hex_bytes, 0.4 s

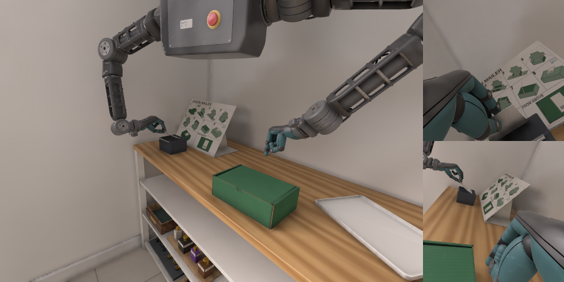R 205 247 689, -31 94 16, -28 -25 93, 0, tips 21 44 80, 17 48 125, 7 44 74, -10 41 66. L -254 279 1093, 56 64 53, -46 77 -45, 0, tips 15 -42 123, 24 -52 125, 6 -52 124, -10 -41 59. Base. Camera 1185, 1 29 96, 100 -3 0

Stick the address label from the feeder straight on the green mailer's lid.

800800800800800800FFF800800800800800800800800800800800800804647693800800800FFF8008008008008008008008008008007F57E7800800800
